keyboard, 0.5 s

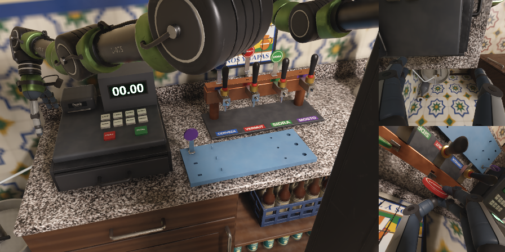R 192 482 1132, -14 97 -18, -57 -23 -79, 0, tips 0 -1 142, 12 9 146, -12 -6 140. L -479 538 786, 0 100 0, 9 0 -100, 126, tips 0 75 145, 12 -74 147, -12 -74 147. Base. Camera 1687, -2 60 80, 100 4 0

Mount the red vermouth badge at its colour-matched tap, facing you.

R> d2 f15 s12 i1 q2 thumb 0 0 1 index 0 -1 -1
